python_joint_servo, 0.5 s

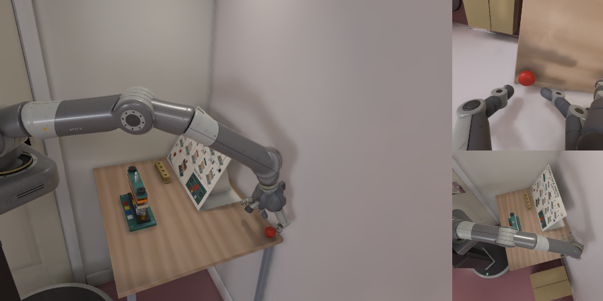R joints 58 71 9 47 -12 57 -140, 576 -628 855, 29 -9 -95, 38 92 3, 53, tips 0 -40 176, 30 125 157, 0 36 178, -30 123 158. Torso joints 788. Base. Camera -228 -884 1543, 77 45 -46, 54 -84 9
arm.servo_j([1.006, 1.237, 0.153, 0.815, -0.207, 0.999, -2.450])
arm.gripper.move(0.053)
arm.move_thumb(0.000, -0.040, 0.176)
arm.move_index(0.030, 0.125, 0.157)
arm.move_middle(0.000, 0.036, 0.178)
arm.move_ring(-0.030, 0.123, 0.158)
torso.move(0.788)
base.move(0.000, 0.000, 0.000)

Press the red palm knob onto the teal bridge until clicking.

arm.servo_j([1.002, 1.308, 0.156, 0.772, -0.203, 0.967, -2.445])
arm.gripper.move(0.051)
arm.move_thumb(0.000, -0.038, 0.176)
arm.move_middle(0.000, 0.035, 0.178)
arm.move_ring(-0.030, 0.125, 0.156)
